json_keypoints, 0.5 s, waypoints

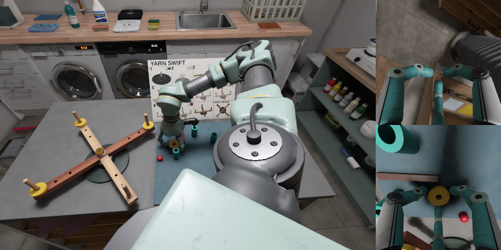R 343 -447 24, 0 0 -100, -12 99 0, 51, tips 0 -34 147, 30 17 147, -29 16 147. L 381 318 295, 0 0 -100, 3 -100 0, 22, tips 0 19 133, 17 -10 133, -16 -9 133. Base. Head -61 47. Camera 64 -70 636, 33 -59 -73, -87 -49 0
{"right": {"points": [342.8, -447.2, 143.6, 347.0, -482.1, 23.4, 338.7, -411.3, 23.7], "thumb": [0.0, -34.2, 146.8], "index": [29.6, 16.8, 146.6], "middle": [-28.5, 16.2, 146.9]}, "left": {"points": [381.8, 318.1, 415.2, 381.9, 296.9, 295.2, 380.8, 339.1, 295.2], "thumb": [0.0, 18.9, 132.8], "index": [17.0, -9.6, 132.8], "middle": [-16.4, -9.5, 132.9]}, "base": [0.0, 0.0, 0.000], "head": [-1.057, 0.820]}

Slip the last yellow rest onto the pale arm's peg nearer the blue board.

{"right": {"points": [341.9, -446.6, 153.3, 349.3, -484.3, 33.4, 335.3, -409.6, 33.2], "thumb": [0.0, -34.6, 136.2], "index": [30.4, 17.3, 136.1], "middle": [-31.2, 17.8, 136.4]}, "left": {"points": [381.7, 317.9, 415.2, 382.1, 296.7, 295.2, 380.9, 339.0, 295.2], "thumb": [0.0, 19.4, 133.1], "index": [16.9, -9.5, 132.7], "middle": [-16.3, -10.1, 133.2]}, "base": [-0.2, -0.1, 0.000]}
